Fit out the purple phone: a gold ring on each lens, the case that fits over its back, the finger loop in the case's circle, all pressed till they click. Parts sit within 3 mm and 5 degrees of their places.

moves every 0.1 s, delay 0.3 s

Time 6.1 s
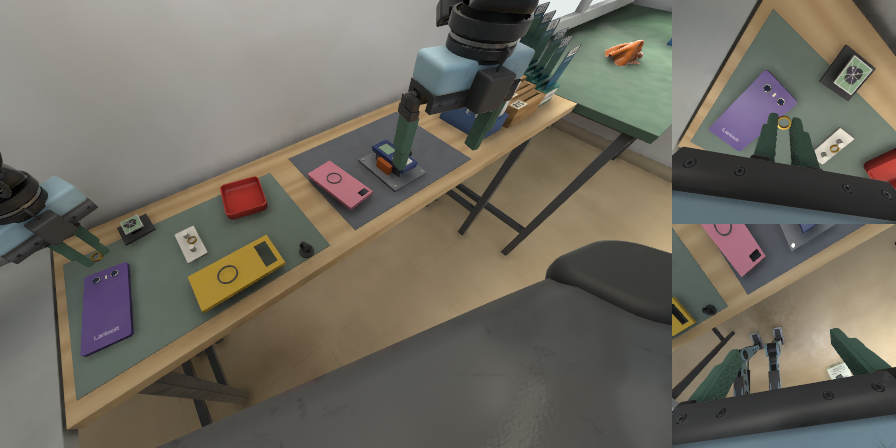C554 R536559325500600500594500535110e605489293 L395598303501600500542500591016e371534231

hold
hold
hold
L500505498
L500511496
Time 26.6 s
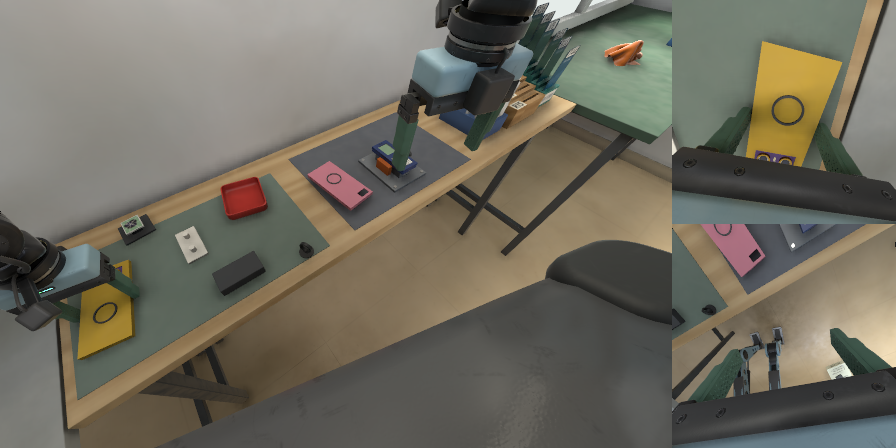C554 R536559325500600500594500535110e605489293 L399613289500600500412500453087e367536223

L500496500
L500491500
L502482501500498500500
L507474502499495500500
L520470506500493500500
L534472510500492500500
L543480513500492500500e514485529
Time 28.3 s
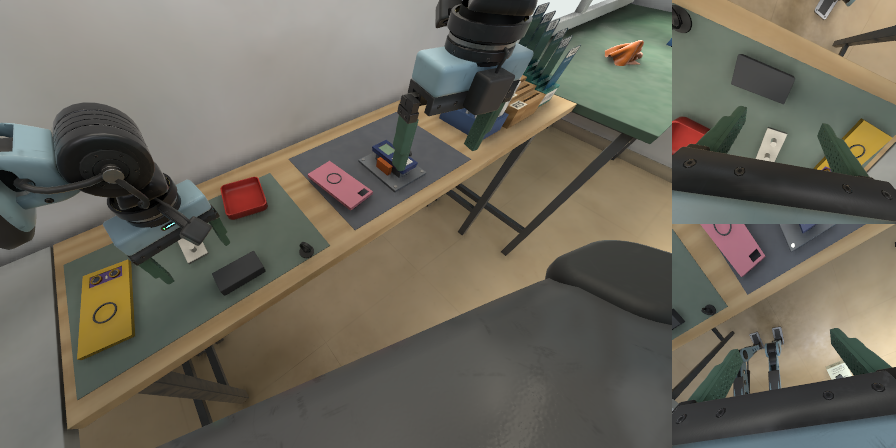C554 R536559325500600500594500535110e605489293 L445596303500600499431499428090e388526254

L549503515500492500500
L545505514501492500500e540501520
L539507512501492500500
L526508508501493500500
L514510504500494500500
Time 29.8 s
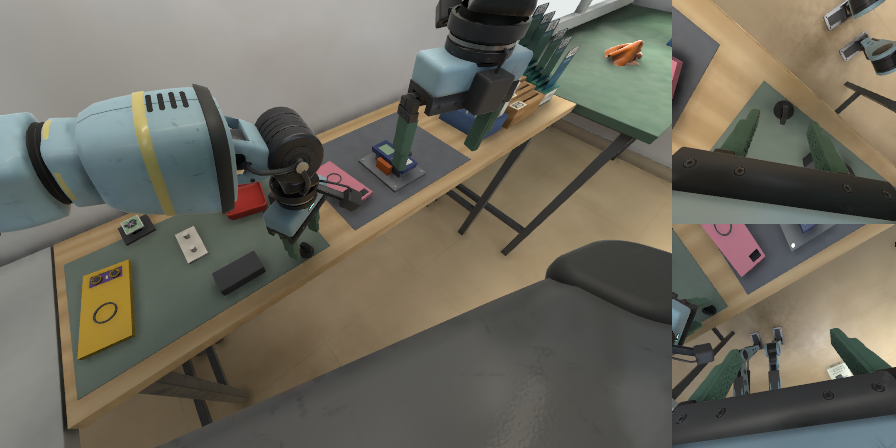C554 R536559325500600500594500535110e605489293 L484606317500600500455500411053e423532276

hold
hold
hold
L500500500500500500474
hold
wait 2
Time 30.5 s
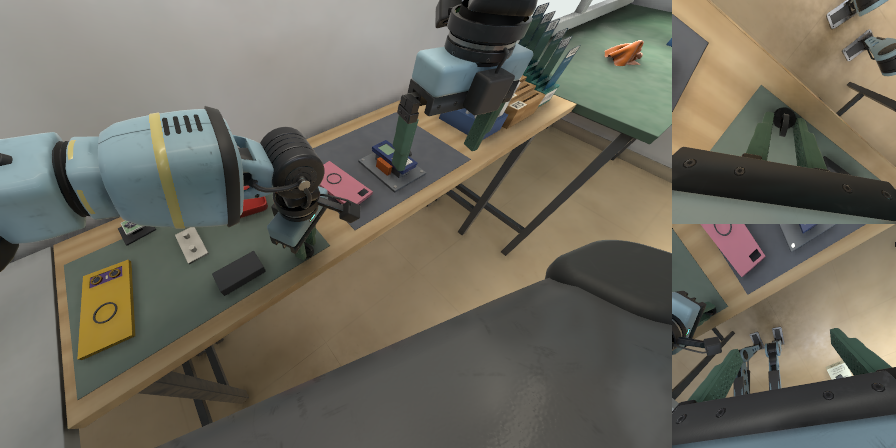C554 R536559325500600500594500535110e605489293 L484611317500600500455500411027e423535276

hold
hold
L500498500
L500494500
L498486499500498500500
L493477497500494500500
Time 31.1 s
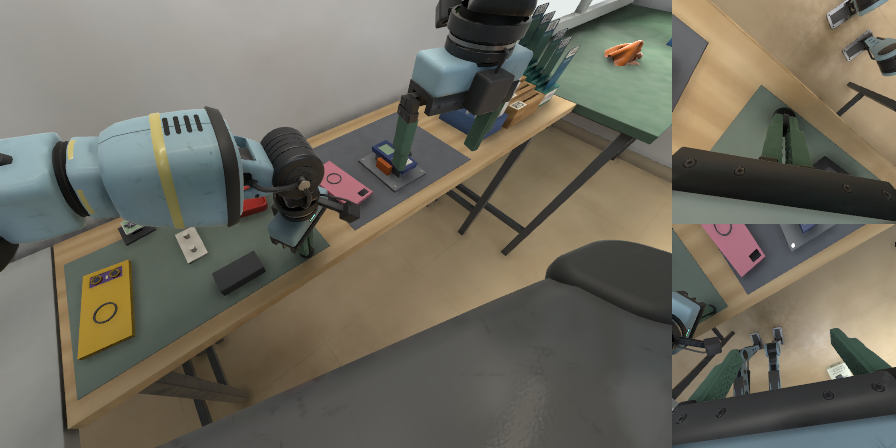C554 R536559325500600500594500535110e605489293 L484611317500600500455500411006e423535276

L483473493500491500500
L469474488499488500500
L458480485499487500500
L453487483500487500500
L452494482500487500500e460490474
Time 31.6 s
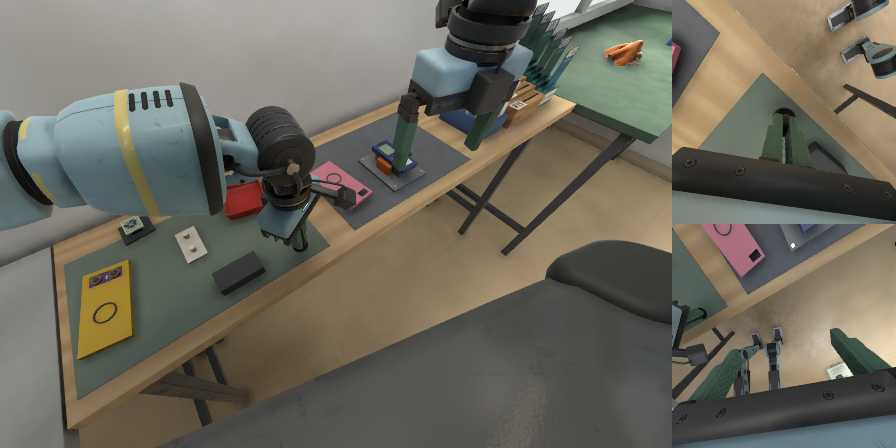C554 R536559325500600500594500535110e604489293 L481602315500600501462501407006e418530274

L451498481499486500500e461491471
L451499481499486500500e463497470
L452500482499487500500e465499468
L452500482499487501500
L452500481500486501500
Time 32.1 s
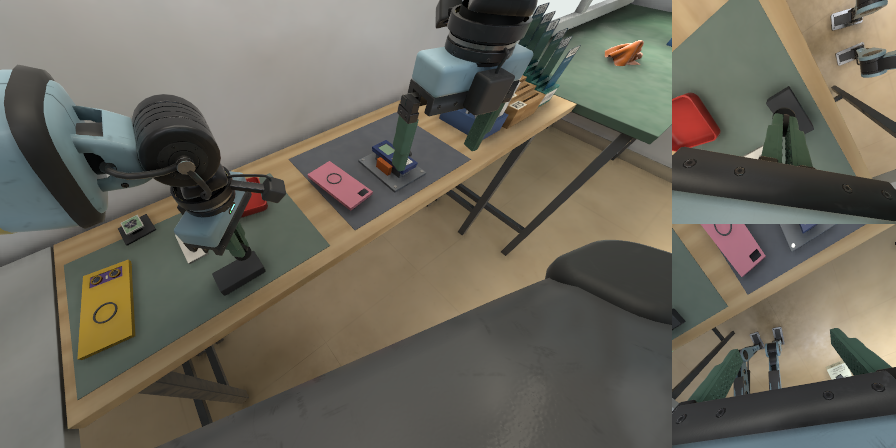C554 R536559325500600500594500535110e605489293 L456596306500600500487500401006e396523261

L451500482500486500500
L451501482500487500500
L451501482500487500500
L452503482499487500500e480505461
L456507483499487501500e485504466
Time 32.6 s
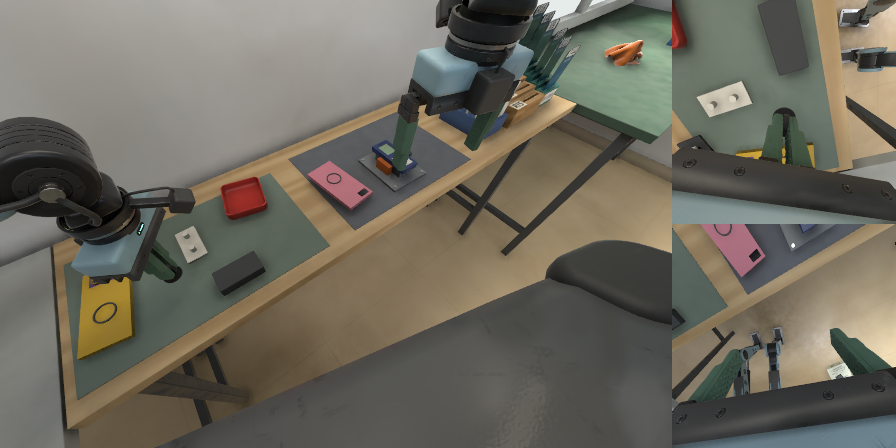C554 R536559325500600500594500535110e605489293 L429596295500600500513500401006e378524241

L461511486500486501500e488506470
L473514490500488500500
L485513495500490500500
L494510498500493501500
hold
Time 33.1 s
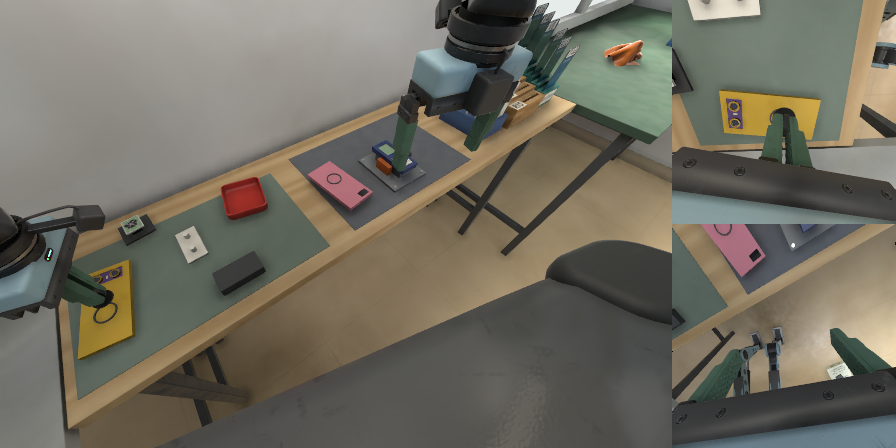C554 R536559325500600500594500535110e605489293 L405599286500600500538500407006e368527221

L500501500
hold
hold
L501506500
L501511500
L501512501
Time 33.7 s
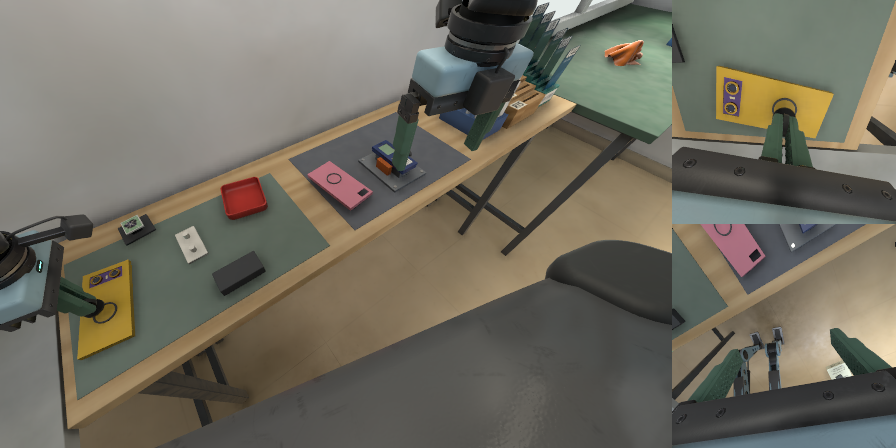C554 R536559325500600500594500535110e605489293 L401603284500600500547500412006e367530219

L501509500
L500507500
L500507500
L500508500
L500510500
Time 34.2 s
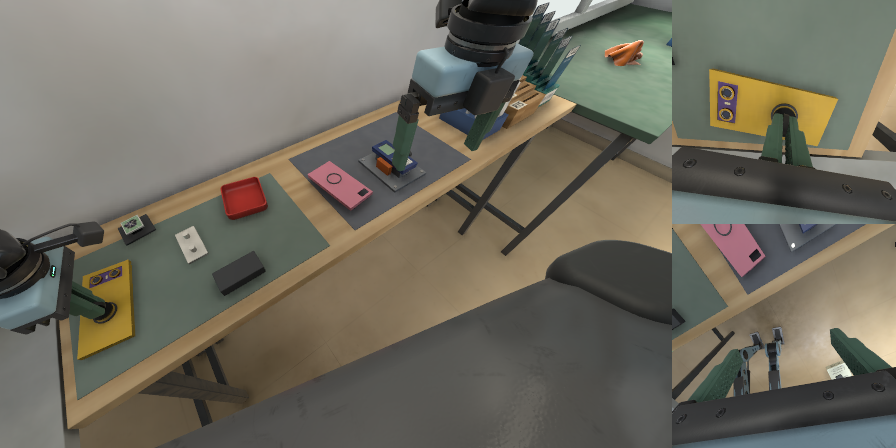C554 R536559325500600500594500535110e605489293 L401608285500600500547500412006e367531220

L500512500
L500512500
L500507500
L500502500
L500501500
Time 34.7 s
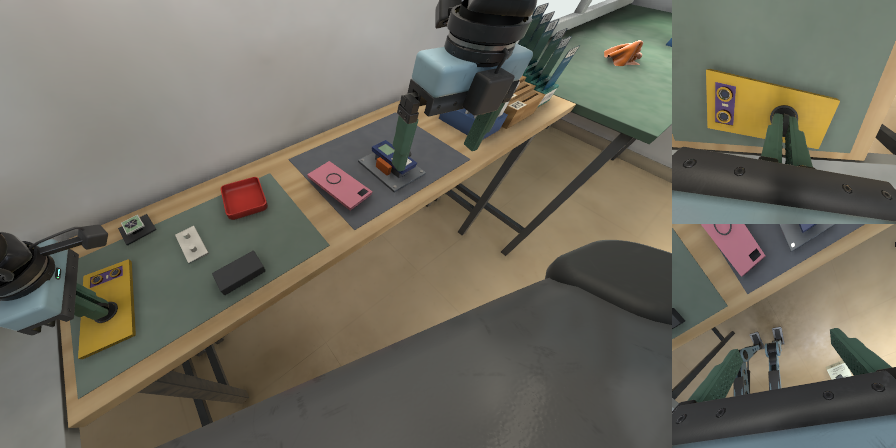C554 R535559325500600500594500535110e604489293 L401609285500600500547500412006e366532221

hold
hold
hold
L500501500500500500520
hold
hold
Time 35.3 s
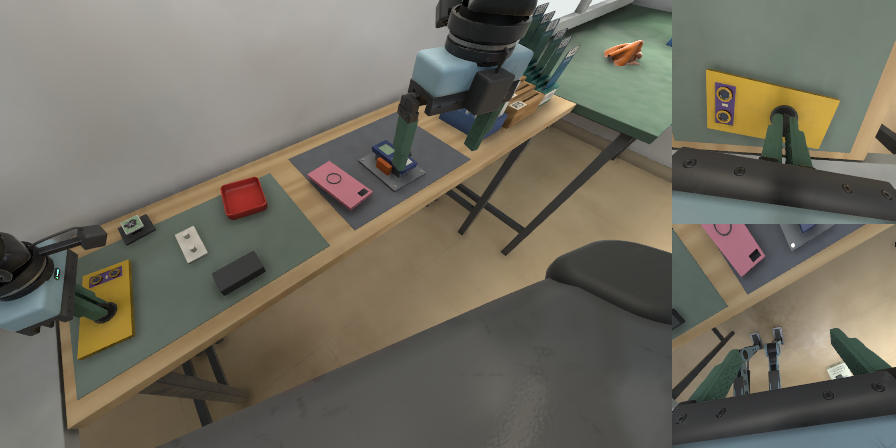C554 R536559325500600500594500535110e604489293 L401609285500600500547500412006e367532220

hold
L500499500
L500495500
L500489500
L501480499e500490496
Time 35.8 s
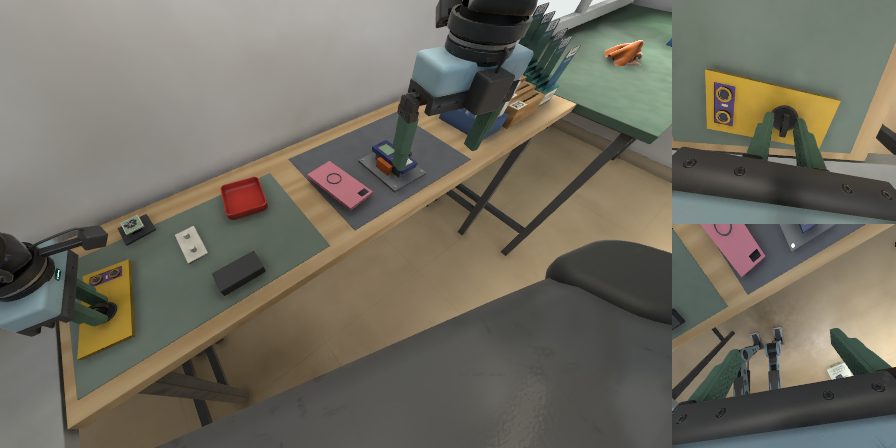C554 R536559325500600500594500535110e605489293 L401609284500600500547500412026e367532220

L501472497e500488494
L502466493e499486489
L504465488
L506468484
L506477482
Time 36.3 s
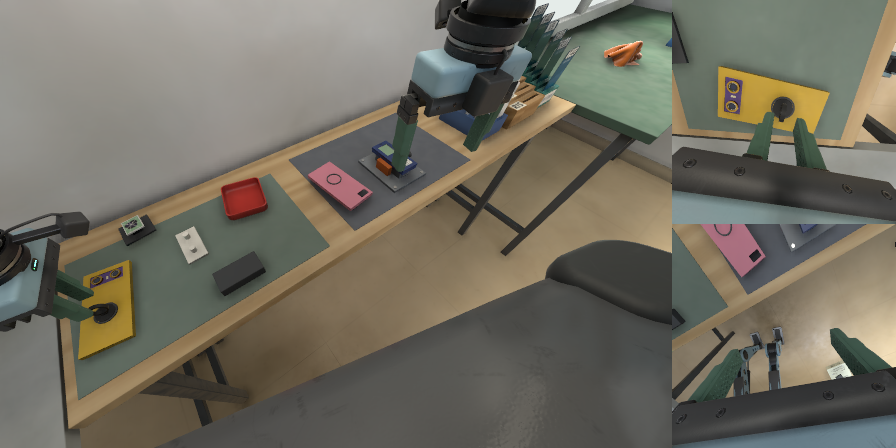C554 R536559325500600500594500535110e604488293 L401599284500600500547500412026e367529218

L506486483
L505493487
L503497493
L501499498
hold
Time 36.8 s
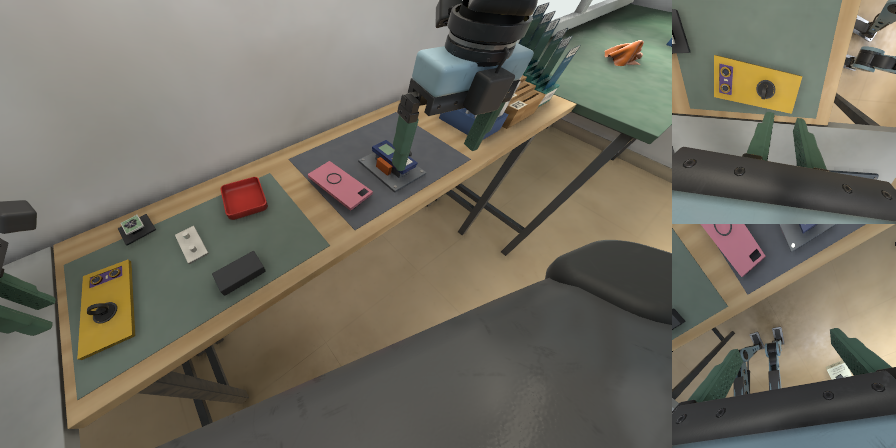C554 R536559325500600500594500535110e605489293 L405586275500600500547500412026e366525210

hold
hold
hold
hold
hold
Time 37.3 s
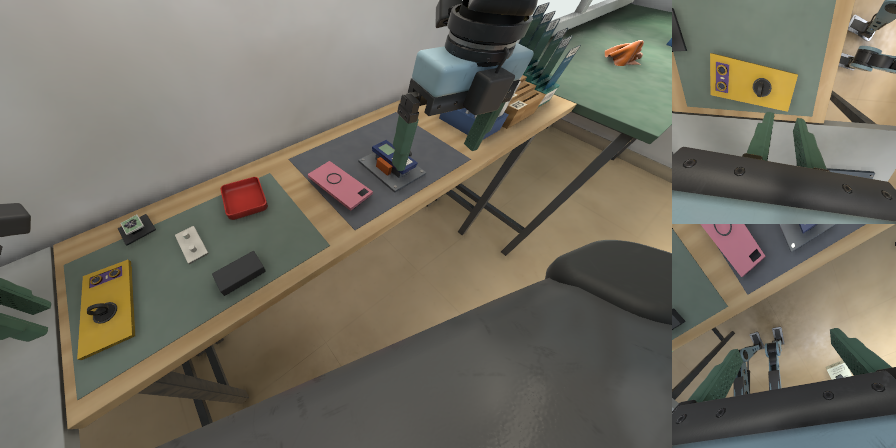C554 R536559325500600500594500535110e605489293 L405585274500600500547500412026e365525209

hold
hold
hold
hold
hold
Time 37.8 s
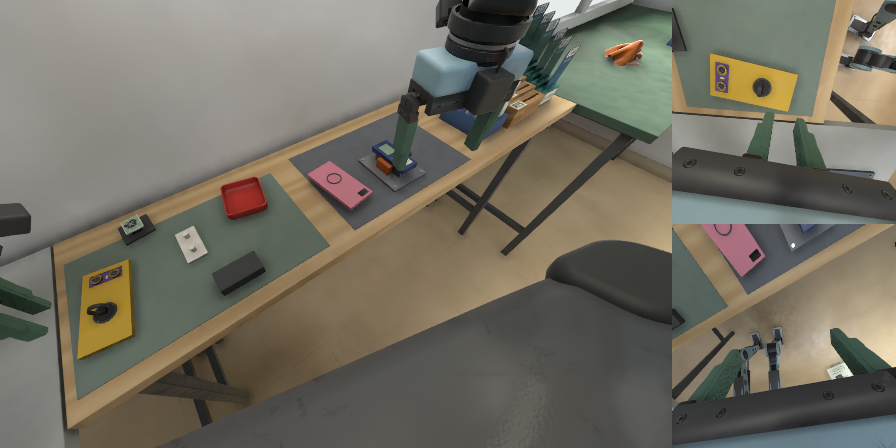C554 R536559325500600500594500535110e605489293 L405585274500600500547500412026e365525209

done
